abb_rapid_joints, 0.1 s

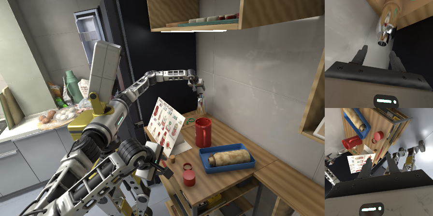R joints 109 87 -84 125 122 -77 -117, 343 -240 1167, 21 55 -81, -29 -76 -59, 42. L joints 117 62 -123 64 -109 68 -105, 551 612 1116, 34 53 -78, -91 40 -12, 62. Torso joints 469. Base. Camera 453 -672 1630, -16 88 -46, 99 11 -12
T_ROB_R: MoveAbsJ [108.9,86.6,-84.3,125.2,122.2,-77.1,-117.0], vmax, fine, tool0;
T_ROB_R: g_MoveTo 41.5;
T_ROB_L: MoveAbsJ [117.3,61.6,-123.1,64.1,-108.9,67.7,-105.1], vmax, fine, tool0;
T_ROB_L: g_MoveTo 62.3;
Set_torso [469.1];
Set_base [0.0,0.0,0.0];

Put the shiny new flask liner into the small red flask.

T_ROB_R: MoveAbsJ [108.8,86.6,-84.3,125.2,122.2,-77.1,-117.1], vmax, fine, tool0;
T_ROB_L: MoveAbsJ [116.2,61.1,-123.2,61.5,-110.2,67.1,-114.8], vmax, fine, tool0;
